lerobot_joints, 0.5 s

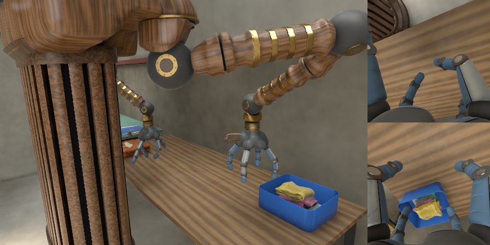R joints 47 101 -121 128 79 -59 63, 508 -202 218, 0 0 -100, 95 30 0, 162, tips 0 -91 179, 90 0 179, 0 90 179, -90 0 179. L joints 80 98 -133 132 65 -53 -13, 397 425 149, 0 0 -100, -34 94 0, 40, tips 0 29 179, 146 0 157, 0 -30 179, -146 0 157. Torso joints 458. Base. Camera -314 -770 649, 62 76 -22, 77 -64 -4
{"right_j1.pos": 47.0, "right_j2.pos": 100.7, "right_j3.pos": -120.9, "right_j4.pos": 127.7, "right_j5.pos": 78.9, "right_j6.pos": -59.4, "right_j7.pos": 63.2, "right_grip.pos": 83, "right_thumb_x.pos": 0.0, "right_thumb_y.pos": -91.0, "right_thumb_z.pos": 179.2, "right_index_x.pos": 90.4, "right_index_y.pos": 0.1, "right_index_z.pos": 179.4, "right_middle_x.pos": 0.1, "right_middle_y.pos": 90.3, "right_middle_z.pos": 179.4, "right_ring_x.pos": -90.3, "right_ring_y.pos": -0.1, "right_ring_z.pos": 179.5, "left_j1.pos": 79.5, "left_j2.pos": 98.3, "left_j3.pos": -132.9, "left_j4.pos": 131.8, "left_j5.pos": 64.6, "left_j6.pos": -53.1, "left_j7.pos": -12.5, "left_grip.pos": 20, "left_thumb_x.pos": 0.0, "left_thumb_y.pos": 29.4, "left_thumb_z.pos": 178.7, "left_index_x.pos": 146.1, "left_index_y.pos": 0.2, "left_index_z.pos": 157.4, "left_middle_x.pos": 0.1, "left_middle_y.pos": -29.9, "left_middle_z.pos": 178.5, "left_ring_x.pos": -146.1, "left_ring_y.pos": -0.1, "left_ring_z.pos": 157.1, "t1.pos": 458.4, "forward.pos": 0.0, "left.pos": 0.0, "turn_left.pos": 0.0}

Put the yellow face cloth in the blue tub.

{"right_j1.pos": 46.3, "right_j2.pos": 100.0, "right_j3.pos": -120.9, "right_j4.pos": 129.3, "right_j5.pos": 77.4, "right_j6.pos": -60.0, "right_j7.pos": 72.0, "right_grip.pos": 87, "right_thumb_x.pos": 0.0, "right_thumb_y.pos": -95.2, "right_thumb_z.pos": 179.2, "right_index_x.pos": 95.1, "right_index_y.pos": 0.1, "right_index_z.pos": 179.4, "right_middle_x.pos": 0.1, "right_middle_y.pos": 95.1, "right_middle_z.pos": 179.4, "right_ring_x.pos": -95.1, "right_ring_y.pos": -0.1, "right_ring_z.pos": 179.4, "left_j1.pos": 79.5, "left_j2.pos": 98.2, "left_j3.pos": -133.0, "left_j4.pos": 131.7, "left_j5.pos": 64.5, "left_j6.pos": -53.1, "left_j7.pos": -12.5, "left_grip.pos": 20, "left_thumb_x.pos": 0.0, "left_thumb_y.pos": 29.5, "left_thumb_z.pos": 178.7, "left_index_x.pos": 145.3, "left_index_y.pos": 0.3, "left_index_z.pos": 158.0, "left_middle_x.pos": 0.1, "left_middle_y.pos": -30.0, "left_middle_z.pos": 178.5, "left_ring_x.pos": -146.1, "left_ring_y.pos": -0.1, "left_ring_z.pos": 157.0, "t1.pos": 459.1, "forward.pos": 0.0, "left.pos": 0.0, "turn_left.pos": 0.0}
